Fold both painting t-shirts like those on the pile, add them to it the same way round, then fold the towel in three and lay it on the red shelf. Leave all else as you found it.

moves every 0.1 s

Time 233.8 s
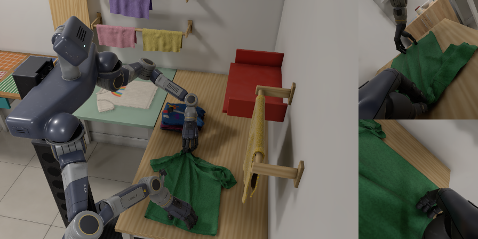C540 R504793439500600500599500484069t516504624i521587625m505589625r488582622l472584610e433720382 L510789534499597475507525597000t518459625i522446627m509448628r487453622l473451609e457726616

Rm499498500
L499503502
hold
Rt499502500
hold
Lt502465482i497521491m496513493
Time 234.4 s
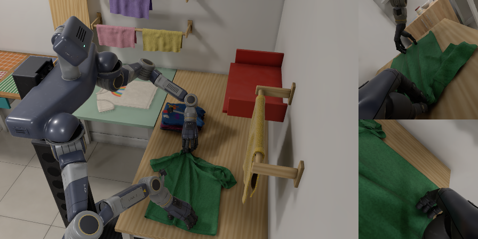C540 R504793439500600500599500485069t516505624i521587625m504589625r488582622l472583610e433720382 L510790534499597475507525596000t517459625i522446627m508448628r487453622l473451609e456727616

Ri500498500r500499500 L499504502503500501500t500477489i498512494m496506495r499493501l498493501
L500504502t499503498i499493499m497489498r499479502l497483502
Rm500498500l500499500 L501503502503500500500t499521499i500482499m500481499r500474500l500475500
Rm500498501 L500502502t499527500i499478499m500478499r500482499l502478499
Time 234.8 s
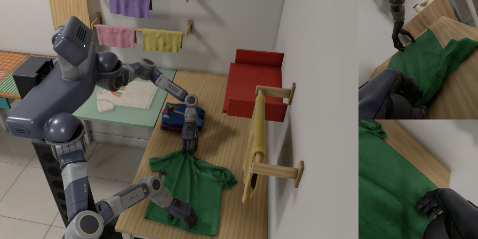C540 R504793439500600500599500484068t516505624i521586625m504588624r488581622l472583610e433720382 L510791535498598478507522597019t516468624i521434626m504434626r487431623l471431610e457726616

Rm500498501 L499500501502500500500m500485499r501493498
L499499501502500500500t499509500i500493500m500493499r501494499l501494499
Rt499502500 L499500501503500500500t500504500i500499500m500499500
Rr500499500 L500499502503500500500t500501500
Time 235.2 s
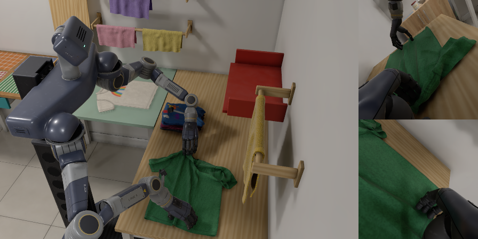C540 R504793439500600500599500484067t516505624i521586625m504588625r488581622l472582610e433720382 L510791536498598481507519598045t515483624i521423625m504423625r488423622l473421609e458725616

L500496503503500500500t500501500r500499500e505491501
Ri500499500 L501493503504500500500e506487502
L501491502505500500500t500499500e508485501
L502489500506500499500
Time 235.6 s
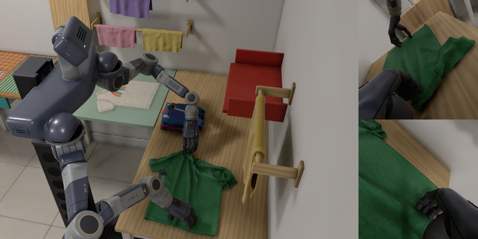C540 R504793439500600499599500484066t516506624i521586625m504588625r488580622l472582610e432720381 L511788538498599488507512599045t515483624i521423625m504424625r488423622l473421609e460719616

Rm500498500 L504484495508500499500
L507480490509500499500
L509479487509500499500
Rl500499500 L510481485510500500500e527471485
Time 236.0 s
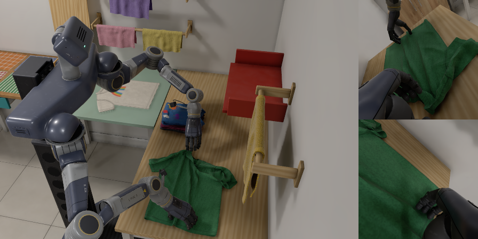C540 R504793439500600500599500484066t516506624i521586625m504587625r488580622l472582610e433720381 L514780534500600502507498600044t515483624i521423625m504424625r488423622l473421609e468709614

Rt499502500 L511487484510500500500e528475481
Ri500498500 L511493484509500499500e526480479
L510496485509500499500
L510497485508500499500
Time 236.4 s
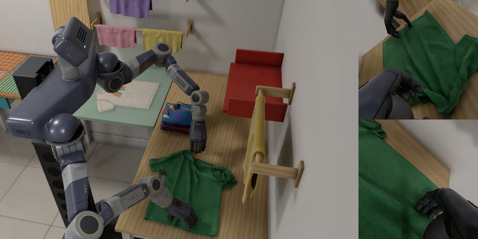C540 R504793439500600500599500484065t516506624i521585625m504587625r488580622l472581610e433720381 L519777528500599516507484598044t515483624i521423625m504424625r488423622l473421609e479699605

Rm500498501 L510498485507500499500
Rr500499500 L510498485507500499500
R498502499 L510498486507500499500
L509499486506500500500
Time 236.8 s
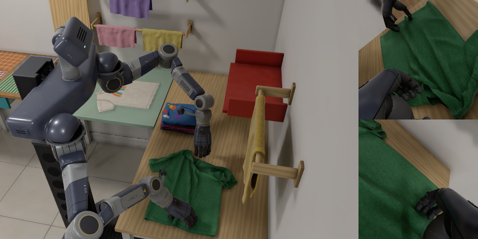C540 R504792439500600500599500484064t515507624i521585625m505587625r488580622l472581610e432720381 L524776522501596526507474596044t515483624i521423625m504424625r488423622l473421609e487695595

L507500487506500500500
Rt500502500 L507499487506500499500
Rm499498500 L508499488505500499500e512495477
Rl500499500 L507500489504500499500
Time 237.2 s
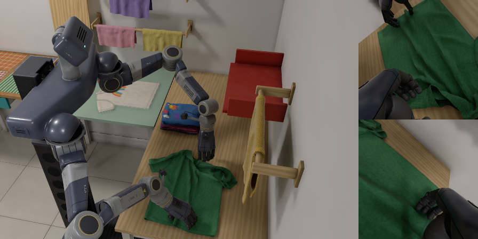C540 R504792439500600500599500484063t516508624i521585625m504586625r488579622l472581610e432720381 L528776516502594535507465594044t515483624i521423625m504424625r488423622l473421609e493693585

R499503499 L503500493
Ri500499500r500499500
hold
hold
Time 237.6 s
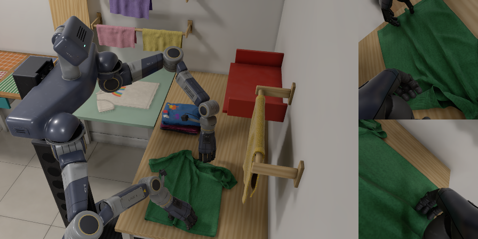C540 R504793439500600500599500484063t516507624i521584625m504586625r488579622l472581610e432720381 L528776515502593535507464593044t515483624i521423625m504424625r488423622l473421609e494693583

L498503498
L497507495
L496509494
L495511495501501500500
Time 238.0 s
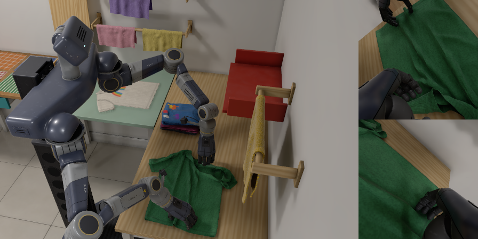C540 R504793439500600500599500485063t516507624i521584625m504586625r488579622l472581610e432720381 L527779513502593536507464593044t515483624i521423625m504424625r488423622l473421609e494694582

L495513496
R498502499 L496515497e502506495
L497517499
R499502500 L498516501
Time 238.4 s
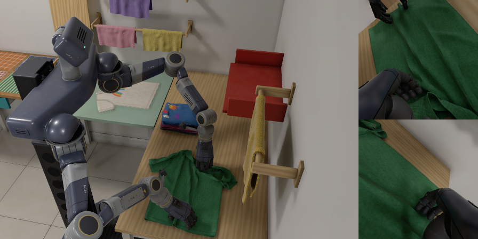C540 R504793439500600500599500484062t516508624i521584625m504586625r488579622l472581610e432720381 L526787512502593536508464593044t515483624i521423625m504424625r488423622l473421609e495698579

Rm500498501 L499511505
Ri500499501 L500506509
L500503510
Rt499502500i500499500 L500501509
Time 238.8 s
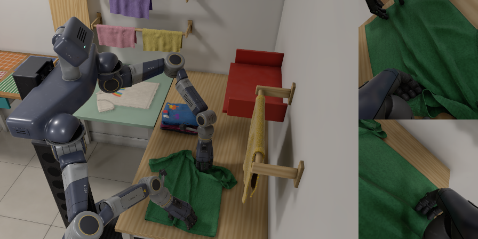C540 R504792439500600499599500484061t516508624i521583626m504585625r488579622l472581610e432720381 L526789516502593536508464593044t515483624i521423625m504424625r488423622l473421609e495700581

L500499506
Rl500499500 L500499502
Ri500499500r500499500
hold
Rm500498500 Lt500496500i500504500m500504500r500504500l500504500
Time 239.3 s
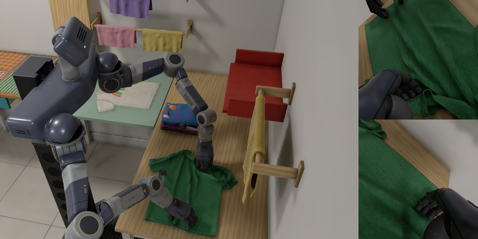C540 R504792439500600499599500484060t515509624i521583625m504585625r488578622l472580610e432720381 L527789517502593536508464593044t515483624i521423625m504424625r488423622l473421609e494700582

L499500500499500500500t500495500i500505500m500505500r500505500l500505500
L499500499497500500500i500505500m500505500r500505500l500505500
L499500498497500500500t500496500i500505500m500505500r500505500l500505500
L499501499497500500500t500497500i500505500m500505500r500505500l500505500
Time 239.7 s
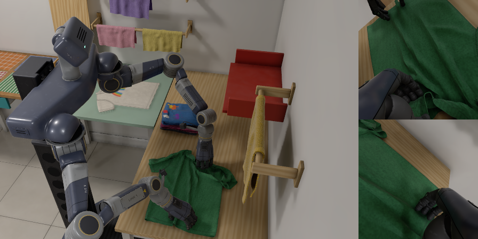C540 R504792439500600500599500484060t515509624i521583625m504584625r488578622l472580610e432720381 L526790516502594533508467594032t515477624i521430625m504430625r488430622l473428609e494701584

L499501499497499500500t500496500i500505500m500505500r500505500l500505500
L498500498497499500500t500496500i500505500m500505500r500505500l500505500
L498500498497500500500t500496500i500505500m500505500r500505500l500505500
L499501499497500500500t500496500i500505500m500505500r500505500l500505500e499502502
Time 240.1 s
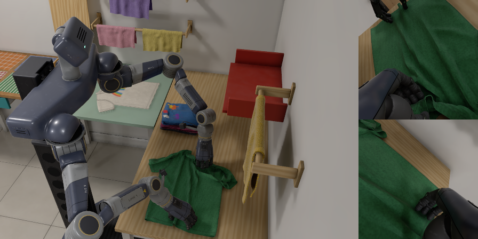C540 R504793439500600500599500484060t515509624i521583625m504584625r488578622l472580610e432720381 L526790515502596528507472596021t515473624i521437625m504437625r488436622l473434609e493703585

L499501499497500500500t500496500i500505500m500505500r500505500l500505500
L499500499497500500500t500496500i500505500m500506500r500505500l500505500
R498501499 L499500498497500500500t500496500i500505500m500506500r500505500l500505500
L499501499497500500500t499495500i500505500m500506500r500505500l500505500
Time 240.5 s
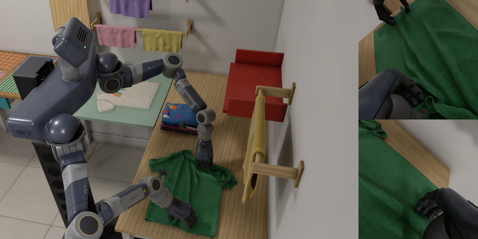C540 R504792439500600500599500484059t515509624i521583625m504584625r488578622l472580610e432720381 L526791514502597524507476597010t516468624i521443626m504444626r488442622l473441609e492704587

R499502500i500499500l500499500 L499501499497500500500t499495500i500505500m500506500r500505500l500505500
R499502500t500501500r499499500 L499501499497500500500t500495500i500506500m500506500r500505500l500505500
Ri500499500 Lt500495500i500506500m500506500r500505500l500505500
L499500500t500495500i500506499m500505499r500505500l500505500
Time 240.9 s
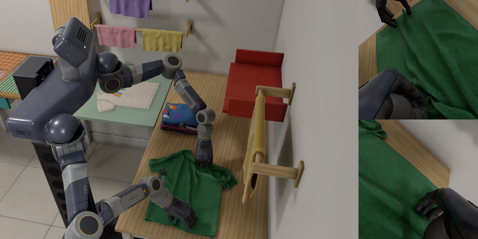C540 R504792439500600500599500484059t515509624i521583625m504583625r487577622l472579610e432720381 L526791514502598521507479598000t515464625i521448626m504450626r488448622l473447609e491706588

Lt500494500i500506498r500505500l500505500
Lt500496499i500504499
Lt502483494i499510496m501506497
Lt503471487i498517492m501510495
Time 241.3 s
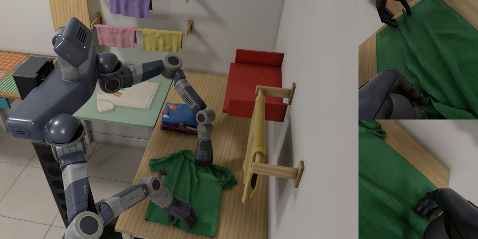C540 R504792439500600500599500484059t515509624i521583625m504583625r487577622l472579610e432720381 L526791514502598521507479598000t515464625i521449626m503451626r488453622l473451609e491706588

Lt505463481i497522490m502512494
hold
Lm503509495
hold
hold
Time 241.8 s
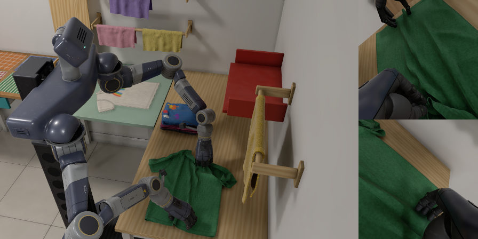C540 R504792439500600500599500484059t515509624i521583625m504583625r487577622l472579610e432720381 L526791514502598521507479598000t515462625i522450626m503454625r488453622l473451609e491706588

L500494501498500500500
L500489502497500500500
L500488504497500500500
L501488504496500500500
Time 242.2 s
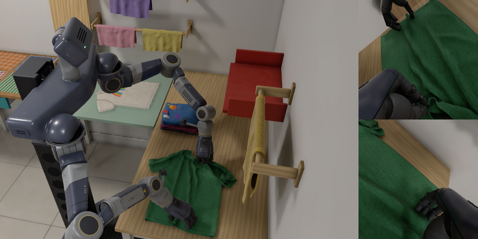C540 R504792439500600500599500484059t515509624i521583625m504583625r487577622l472579610e432720381 L526787515502599517507483598000t515462625i522450626m503454625r488453622l473451609e490706591

L503488506495500500500
L503489508494500501500e493502510
L505491512492500501500
L508493516491500500500
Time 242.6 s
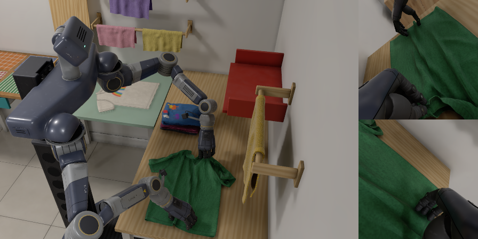C540 R504793439500600500599500484059t515509624i521583625m504583625r487577622l472579610e432720381 L529782519501600506507494600000t515462625i522450626m503454625r488453622l473451609e486707596

Ri500499500 L509497517491500501500
L510500517491500501500
L509504515492500501500
Rt500501500 L508507513493500500500
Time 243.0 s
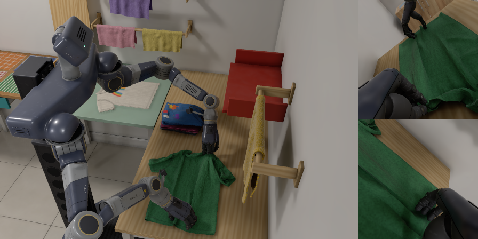C540 R504792439500600500599500484058t515510624i521582625m504583625r487577622l472579610e432720381 L533783525499600493508507599000t515462625i522450626m503454625r488453622l473451609e481715601

L506508509495500500500
L504509507496499500500e498509499
L503509504497499500500
L502509503498500500500
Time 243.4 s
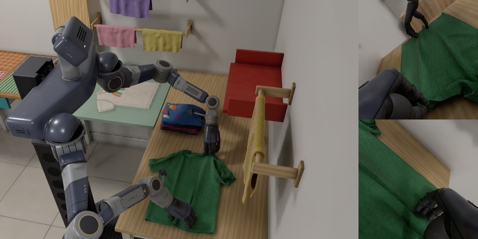C540 R504792439500600500599500484058t515510624i521582625m504583625r487577622l472579610e432720381 L535787527499599486507514599000t515462625i522449626m502454625r488453622l473451609e479720601

L501505501
hold
Ri500499500
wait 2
Rt500497501i500503501m500503501r500505500l500505500
Rt500489501i500511501m500511501r500516501l500511499
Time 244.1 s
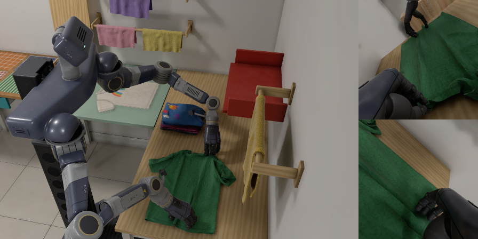C540 R504792439500600500599500484059t515509624i521583625m504583625r487578622l472580610e432720381 L535788527499599486507514599000t515462625i522449626m502454625r488453622l473451609e479722600

Rt500485500i500516500m500516500r501519501l500519496
Rt500486499i500516499m500516500r501517499l501514496
Rt500490499i500512499m499512500r500510498
Rt500493499i500507499m499508500r500505499l500504498
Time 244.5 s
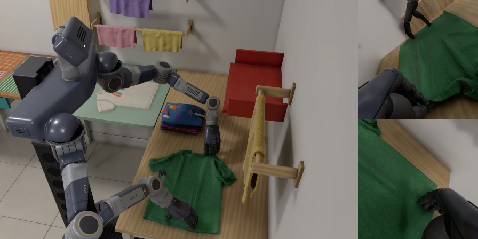C540 R504792439500600500599500485092t515493624i521601625m505600625r488599622l473598605e432720381 L535788527499599486507514599000t515462625i522449626m502454625r488453622l473451609e479722600

hold
Ri500498500
Rt500505501i500496501m499499500r500495500l500498501
R499502499t500512503i499494502m499496501
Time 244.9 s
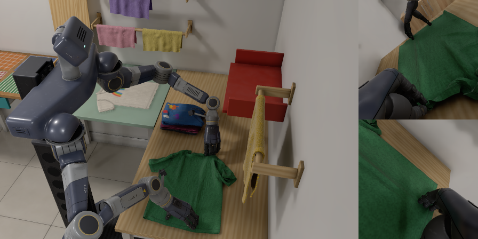C540 R504793439500600500599500485096t515491624i521602625m505603625r488600622l473599605e432720381 L535788527499599486507514599000t515462625i522449626m502454625r488453622l473451609e479722600

Rt500518503i499491502m499494501
Rt500514502i500493502
Ri500495501
Rt501504500i500498500r500499500l500499500
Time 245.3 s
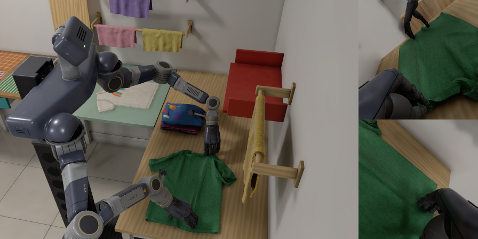C540 R504792439500600500599500485079t515504626i521596627m504599626r488596622l473597606e432720381 L535788527499599486507514599000t515462625i522449626m502454625r488453622l473451609e479722600

Rt501500500i500499500m500499500
R499502498t500498500i500500499r500498500
Rt500497500i500501500l499501500
Rt500496499i500501499m499500500
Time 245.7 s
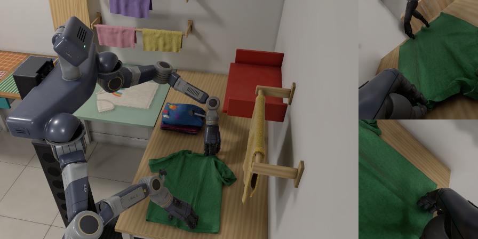C540 R504792439500600500599500485080t515502626i521597626m505598625r488595622l473593608e432720381 L536788527499599486507514599000t515462625i522449626m502454625r488453622l473451609e479722600

Rt500495499i500501500
Ri500501499m499501500
Rt500497499
Rt500498499
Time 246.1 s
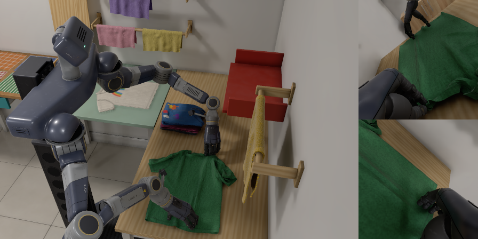C540 R504792439500600500599500485085t515498625i521598626m505599625r488594622l472595607e432720381 L535788527499599486507514599000t515462625i522449626m502454625r488453622l473451609e479722600

Ri500501500
Rm499499500r500499500
Ri500499500l500499500
R499501499i500499500 Lt504465483i497521490
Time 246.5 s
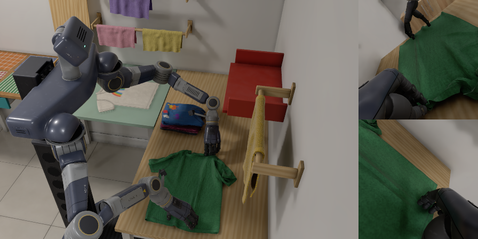C540 R504792439500600500599500485087t515497625i521598625m505599625r488594622l472594607e432720381 L535788527499599486507514599000t515462625i522449626m502454625r488453622l473451609e479722600

R499500499r500499500 L500501501t502477490i498510495m501500498r499493501l498493501
R499499499 Lt500502498i499491500m501484500r499482502l498483502
R499498499 L500501500501500500500t500521500i500478500m501472501r499473500l499477501
R499497500500501500500 L500501500t500525501i500479500m501478501r500480499l501478499
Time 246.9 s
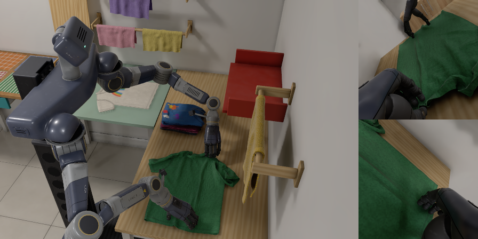C540 R504792439500600500599500484086t515497624i521598625m504598625r488593622l472594607e432720381 L536789528499599487507513599022t515471624i521435626m503433626r486431623l471432611e479722600

R500495500 L499501501501500500500t500520500i500482499m501486499r501489498l502487498
R500495501 L499500501501500500500t500507500i500492499m501494499r501495499l501493499
R499494501t500497500i500502500m500503500r500508500l500505498 L500499501501500500500i500497500
R499493501 L500500502501500500500t500499500
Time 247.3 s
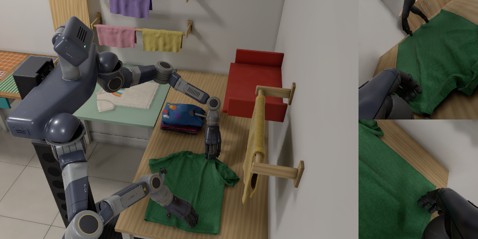C540 R504790439500600500599500484090t514495624i521599625m504599625r488597622l472596606e433719381 L536789528499599488507512599045t515484624i521423625m504424625r487424621l472421610e480721600

R500491502 L499499503502500500500
R501490503500500499500l500502499 L499498503
R502487505500499498500l500502499 L500496504501500499500
R504485507500498498500 L500494505502500499500
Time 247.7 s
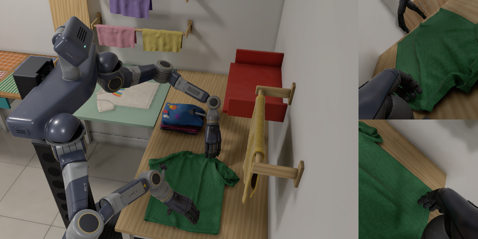C540 R505785441501600500599499485092t515494624i521600625m504601625r488601622l472600605e433718381 L536788530500600491507509599044t515483624i521423626m504424625r487423621l472421610e480720600

R506484509e511492502 L499493505
R508485511500498498500e514491504 L498492504502500500500
R511487515500496497500 L495489502503499500500
R514488518500495497500 L490487500504499500500
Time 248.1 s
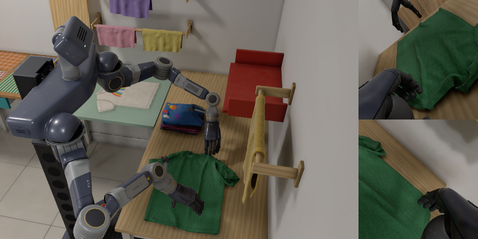C540 R510779446505600500599495489092t515494624i521600625m504601625r488601622l472600604e439714383 L535784531500600495506505600044t515483624i521423626m504424625r487423621l472421610e479717602

R519489523500495497500 L482485499504499500500e496482510
R523491528500494496500 L476483499505498500500
R526492531500494496500e529500518 L471483498505498500500
R527492531500494496500e530498522 L467484498504498500500
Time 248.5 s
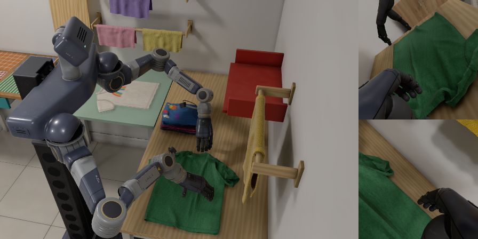C540 R522775459510600500600490498092t515494624i521600625m504601625r488601622l472600604e450714389 L524777531500600502504498600044t515483624i521423626m504424625r488423621l472421610e476708608

R526494530500494496500e527500522 L467488498504498500500
R525497527500495496500e523502521 L468492497505498500500
R523498523500496497500e520502520 L469496496505498500500
R522499521500496498500e518501519 L471499495505497500500
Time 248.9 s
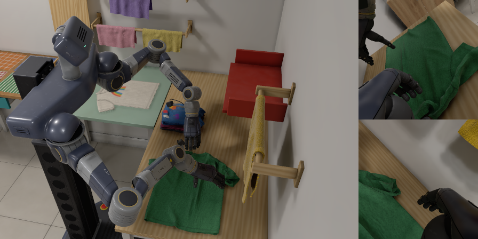C540 R533774470514599501599486506092t515494624i521600625m504601625r488601622l472600604e461714398 L510775530500600510500490600044t515483624i521423626m504424625r488423621l472421610e472699612

R520500519500497498500e516500518 L472500494505496501500
R519499518501497498500 L472499494505496501500
R518499517501498498500 L473499493505497500500
R516500516500498498500 L473500493505497500500e506481492
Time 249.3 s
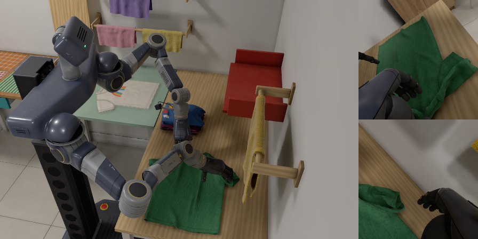C540 R542774478516599502598484510092t515494624i521600625m504601625r488601622l472600604e468715406 L499775528499598517495483598044t515483624i521423626m504424625r488423621l472421610e472690611

R515500514500497498500 L474501493504497501500e507481491
R515500513501497498500 L476500492504497501500
R514500512 L477500492504497500500
R512500511500498499500 L477501493503498500500e507496491
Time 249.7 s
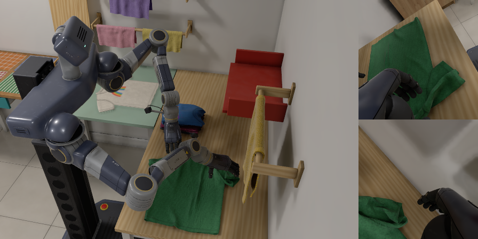C540 R549774484517598503598482513092t515494624i521600625m504601625r488601622l472600604e472715413 L488775525498597523491477597044t515483624i521423626m504424625r488423621l472421610e476682606

R511500510500498498500 L478501493503498500500e506505496
R511500509500498498500 L479500493503497500500e508504492
R510501508 L480500493503498501500
R509500507501499499500 L481501493503498501500
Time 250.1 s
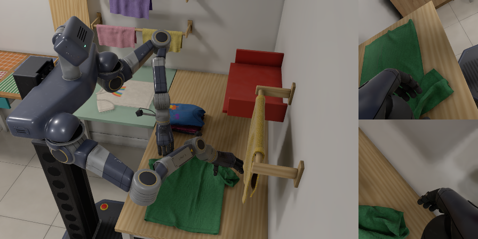C540 R554775488519598503597481516092t515494624i521600625m504601625r488601622l472600604e474715418 L479775523496596527488472595044t515483624i521423626m504424625r488423621l472421610e479682603

R508501506501498499500 L482501493503498500500
R508500505 L483501494503498500500
R504500504500499499500 L489501496
R501499501
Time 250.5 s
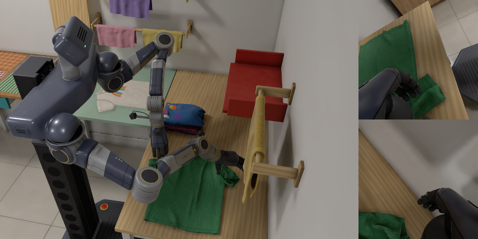C540 R557775490520598504596480518092t515494624i521600625m504601625r488601622l472600604e475716421 L474776521495595531486469594044t515483624i521423626m504424625r488423621l472421610e483683598

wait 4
L499499499
R498499499
L499500499
hold
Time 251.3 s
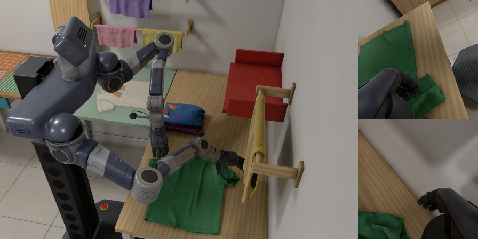C540 R557775490520598504596480518092t515494624i521600625m504601625r488601622l472600604e475716420 L474776520495595530486469594044t515483624i521423626m504424625r488423621l472421610e483683598

hold
hold
R499500500500501501500t500508500i500492500m500491500r500492500l500498501 L498501498
R499500501t500512500i500488500m500488500r500488500l500495503 L496502497
R499500502500501501500t500511500i500489500m500488500r500488500 L496502497
